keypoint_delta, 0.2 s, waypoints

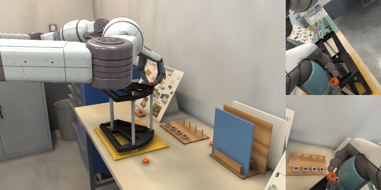R 32 269 1077, 1 100 -1, 100 -1 -8, 20, tips 21 38 153, 35 79 155, 9 77 154. L -160 269 1185, -1 100 0, -46 -1 89, 20, tips 23 -38 153, 34 -78 154, 8 -78 154. Base. Camera 547, 0 30 96, 100 1 0

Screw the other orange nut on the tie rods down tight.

R500498498493500483503501519t500497499i500503500m500504500 L498498499484501492518500505t500503499i500498500m500498499 B500500500
